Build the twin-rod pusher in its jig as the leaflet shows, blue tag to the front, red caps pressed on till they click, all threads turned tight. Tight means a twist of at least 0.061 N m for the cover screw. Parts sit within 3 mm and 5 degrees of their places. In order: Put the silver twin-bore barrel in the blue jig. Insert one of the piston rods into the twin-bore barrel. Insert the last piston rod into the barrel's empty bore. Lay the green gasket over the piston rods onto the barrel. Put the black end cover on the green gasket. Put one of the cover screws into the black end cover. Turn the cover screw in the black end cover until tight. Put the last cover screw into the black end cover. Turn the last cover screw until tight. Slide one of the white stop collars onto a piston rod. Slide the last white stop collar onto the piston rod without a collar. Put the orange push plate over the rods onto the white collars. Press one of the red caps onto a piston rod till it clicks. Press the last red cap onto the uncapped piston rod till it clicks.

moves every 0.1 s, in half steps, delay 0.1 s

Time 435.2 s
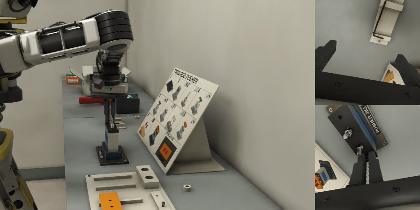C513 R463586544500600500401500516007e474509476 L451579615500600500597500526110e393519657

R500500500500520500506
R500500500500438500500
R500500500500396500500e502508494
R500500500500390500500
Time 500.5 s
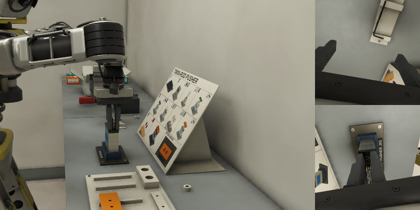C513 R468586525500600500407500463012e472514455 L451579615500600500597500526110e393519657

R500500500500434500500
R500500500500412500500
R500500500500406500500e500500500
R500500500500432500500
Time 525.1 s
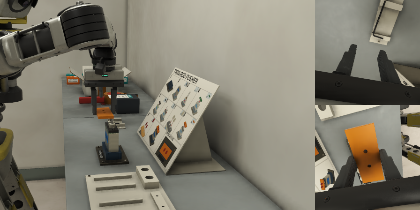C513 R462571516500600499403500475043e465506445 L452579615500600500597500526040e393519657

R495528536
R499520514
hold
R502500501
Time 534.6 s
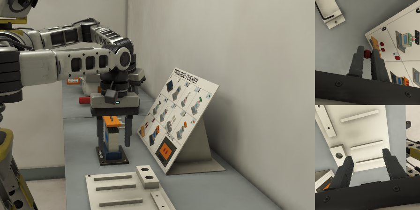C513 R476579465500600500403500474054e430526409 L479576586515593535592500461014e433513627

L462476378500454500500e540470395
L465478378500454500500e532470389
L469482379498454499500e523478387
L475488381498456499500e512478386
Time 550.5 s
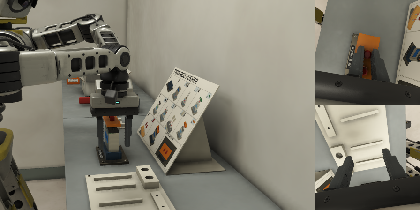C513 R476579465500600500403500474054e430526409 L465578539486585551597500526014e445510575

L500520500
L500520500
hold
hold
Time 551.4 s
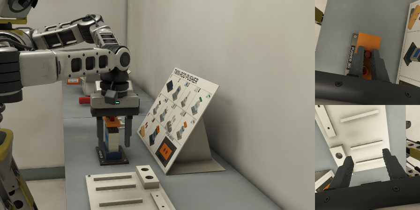C513 R476579465500600500403500474054e430526409 L465578539486585551597500526014e445510574

L500496500
L500478500
L500456497500500500523
L493440490
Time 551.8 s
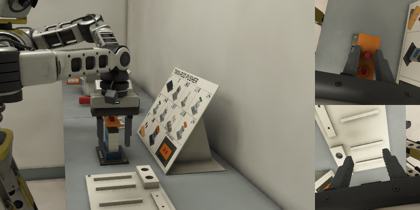C513 R476579465500600500403500474054e430526409 L465576539486585551597500526026e445509575

L485430483500500500511
L480430477
L476436472e480458477
L476450472e481464475
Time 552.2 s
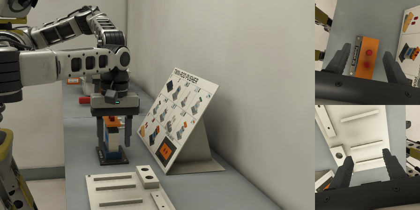C513 R476579465500600500403500474054e430526409 L462562536486585551597500526060e442502573

L481466475e486478479
L488484486e493492490
hold
hold
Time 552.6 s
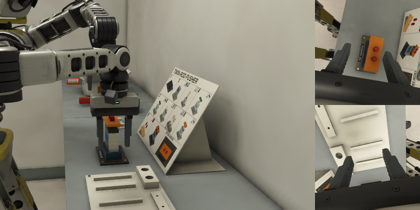C513 R476579465500600500403500474054e430526409 L458555531486585551597500526060e439497569

hold
hold
hold
hold
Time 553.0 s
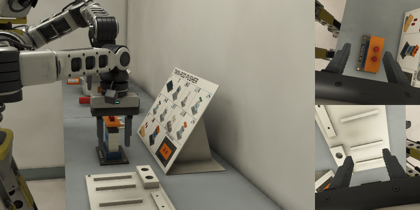C513 R476579465500600500403500474054e430526409 L458554531486585551597500526060e439497569

hold
hold
hold
hold
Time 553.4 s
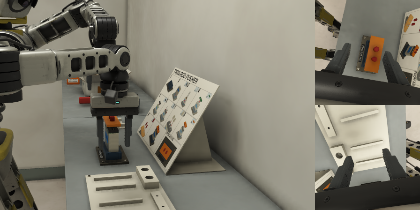C513 R476579465500600500403500474054e430526409 L458555531486585551597500526060e439497569

done
